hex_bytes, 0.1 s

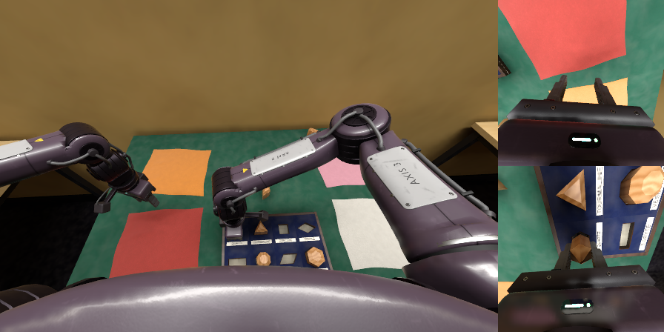R -44 636 178, 0 100 0, 5 0 -100, 34. L -346 562 252, 0 100 0, -95 0 30, 53. Base. Head 0 54. Camera 1504, 0 82 58, 100 0 0

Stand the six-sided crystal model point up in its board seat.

800800800800800800BE9800800800800800800859800800800800800
